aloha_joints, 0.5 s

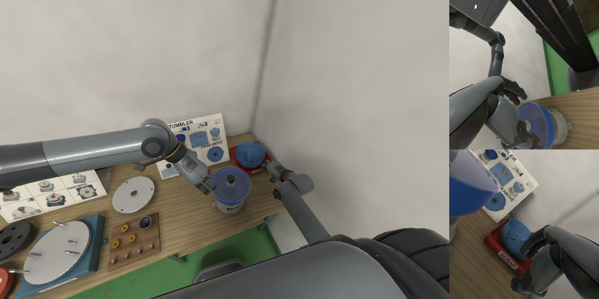R joints -25 20 -5 115 14 -35 -4, 468 -336 117, 30 -8 -95, 94 17 28, 46, tips 17 15 123, 26 78 124, 6 78 124, -13 40 67. L joints 75 61 -74 129 110 -57 -73, 395 -1 314, 25 -16 -95, 78 61 10, 69, tips 17 -3 124, 27 -90 125, 6 -89 124, -13 -40 67. Torso joints 818. Base. Head -14 49. Camera 126 -19 770, 64 -16 -75, -25 -97 0
[1.306, 1.063, -1.296, 2.249, 1.915, -0.988, -1.278, 0.72, 0.017, -0.003, 0.124, 0.027, -0.090, 0.125, 0.006, -0.089, 0.124, -0.013, -0.040, 0.067, -0.430, 0.358, -0.084, 2.015, 0.237, -0.611, -0.063, 0.48, 0.017, 0.015, 0.123, 0.026, 0.078, 0.124, 0.006, 0.078, 0.124, -0.013, 0.040, 0.067, 0.818, 0.000, 0.000, 0.000, -0.251, 0.848]

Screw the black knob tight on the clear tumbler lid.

done
